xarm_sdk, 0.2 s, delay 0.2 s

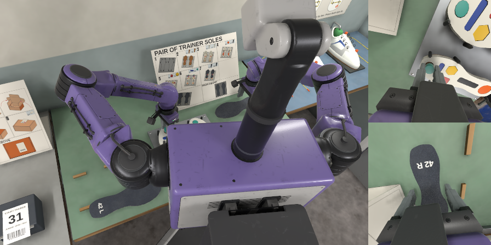R 599 -247 29, 0 1 -100, -94 -35 0, 76. L 434 148 59, 0 0 -100, -84 -55 0, 23. Base. Camera -231 190 968, 60 -10 -79, -10 -99 5
right.set_servo_cartesian([598.8, -246.5, 29.0, -180.0, 0.3, -69.4])
right.set_gripper_position(685)
left.set_servo_cartesian([433.8, 147.6, 59.4, -179.9, 0.0, -56.9])
left.set_gripper_position(207)
base.move(0.0, 0.0, 0.0)

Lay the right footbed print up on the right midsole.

right.set_servo_cartesian([599.2, -246.5, 12.2, -179.9, 0.2, -69.8])
left.set_servo_cartesian([434.0, 148.5, 48.1, -180.0, 0.0, -57.1])
left.set_gripper_position(0)
